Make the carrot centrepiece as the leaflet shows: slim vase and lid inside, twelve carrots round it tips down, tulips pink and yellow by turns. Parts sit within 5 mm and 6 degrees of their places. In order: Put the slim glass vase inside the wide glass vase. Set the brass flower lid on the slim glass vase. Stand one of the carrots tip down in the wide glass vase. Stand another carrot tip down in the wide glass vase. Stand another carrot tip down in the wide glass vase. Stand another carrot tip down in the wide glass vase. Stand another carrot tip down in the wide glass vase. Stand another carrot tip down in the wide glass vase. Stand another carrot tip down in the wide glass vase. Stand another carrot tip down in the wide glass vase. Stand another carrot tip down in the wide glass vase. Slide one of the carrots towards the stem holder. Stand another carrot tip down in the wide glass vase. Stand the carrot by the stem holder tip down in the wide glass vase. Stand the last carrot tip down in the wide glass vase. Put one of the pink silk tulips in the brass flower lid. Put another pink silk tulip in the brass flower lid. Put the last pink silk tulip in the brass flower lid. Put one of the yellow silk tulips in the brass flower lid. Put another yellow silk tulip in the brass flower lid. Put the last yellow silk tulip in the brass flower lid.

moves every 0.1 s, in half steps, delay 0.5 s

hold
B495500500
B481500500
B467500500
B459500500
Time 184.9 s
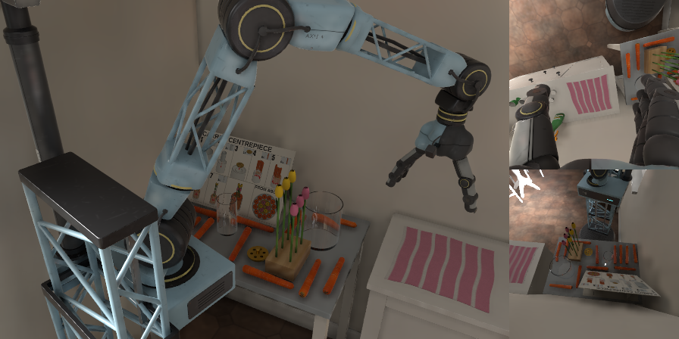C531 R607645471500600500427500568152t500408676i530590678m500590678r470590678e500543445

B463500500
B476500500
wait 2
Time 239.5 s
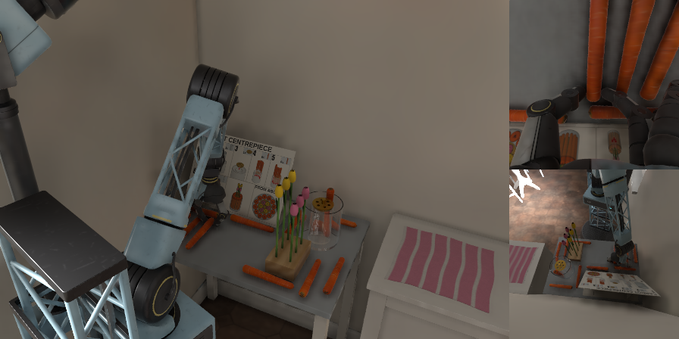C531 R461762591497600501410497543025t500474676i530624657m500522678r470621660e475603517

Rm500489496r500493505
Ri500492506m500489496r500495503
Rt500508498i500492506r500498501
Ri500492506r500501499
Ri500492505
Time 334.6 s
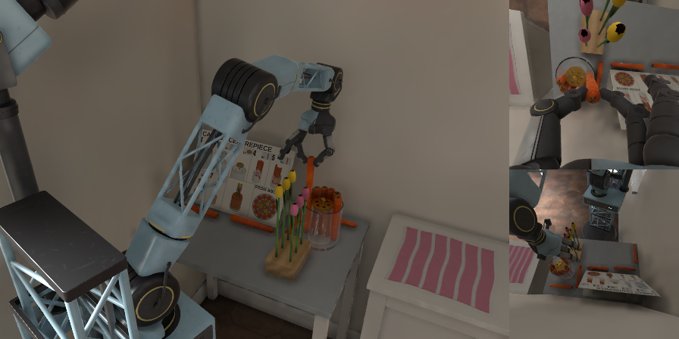C531 R549686574490599493408494540016t500478675i530595676m500518678r470595676e495590483

R500574500
R500556500
R500534500
R498520500
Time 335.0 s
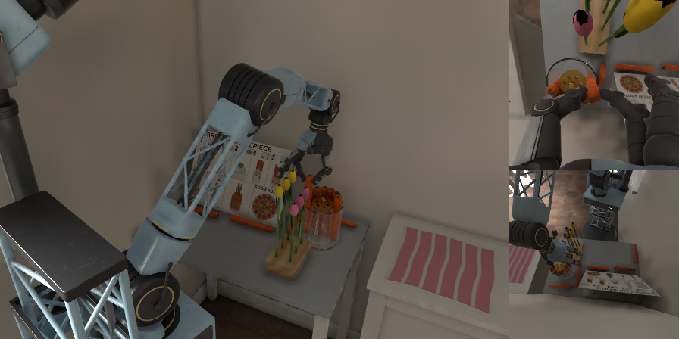C531 R549704573490599493408494540016t500478675i530595676m500518678r470595676e499593486

R498514498
R500508500
hold
hold
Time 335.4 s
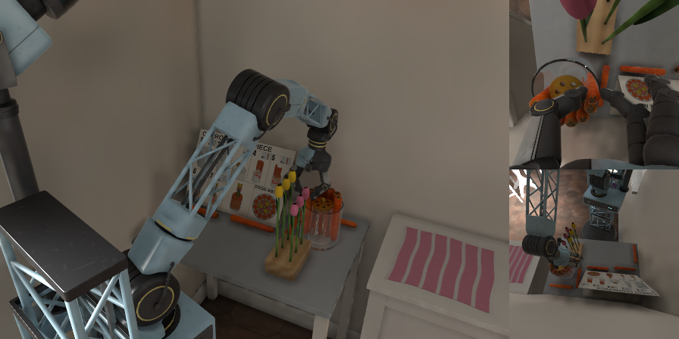C531 R549719574490599493408494540016t500478675i530595676m500518678r470595676e503598490

Rt500506498m500490497
Rt500499500m500499500
Rm500501500
hold
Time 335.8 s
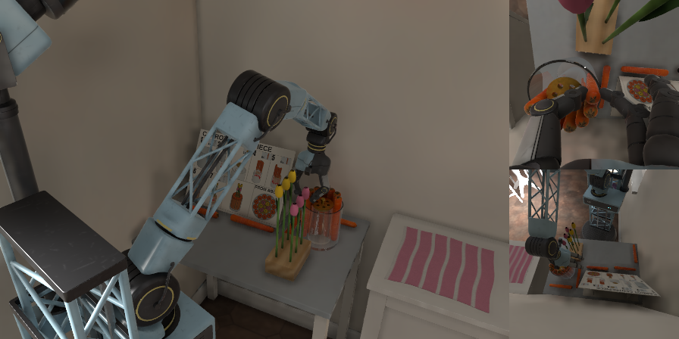C531 R549721573490599493408494539016t500478675i530595676m500518678r470595676e504599490

Rt500499500m500501500
Rt500499500i500502499m500501500r500502499
Rt500495500i500504498m500505500r500504498
Rt500493500i500515492m500508500r500516491
Rt500493500i500517491m500506500r500520489
Ri500516490m500503500r500517490
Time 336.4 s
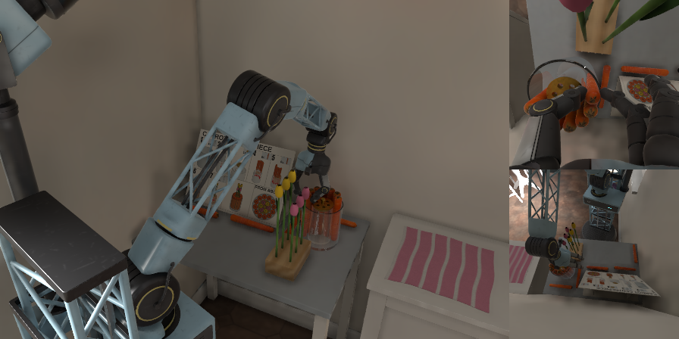C531 R549721573490599493408494539021t500476675i530595676m500520678r470595676e504599490

Rt500496500i500514490r500512492
Ri500512491r500510492
Ri500509493
Rt500500501r500505496
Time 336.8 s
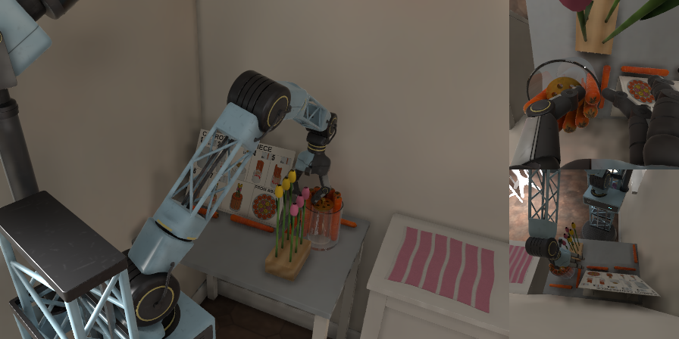C531 R549721573490599493408494539031t500472675i530604672m500526678r470604671e504599490

R500498500t500502500r500503498
Ri500501499
R500498500t500503500
R500498498
